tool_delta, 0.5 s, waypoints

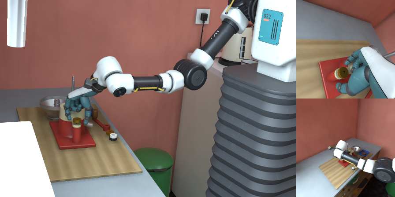R -195 604 1449, -1 100 0, -91 0 41, 33, tips 15 13 124, 15 80 125, 6 44 73, -10 41 64, -21 39 58. Base. Camera 714, 3 33 94, 100 -8 0

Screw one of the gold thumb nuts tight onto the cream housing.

R495449497501500496501t501500500i500500501m500500500r500500501l501500502 B500500500
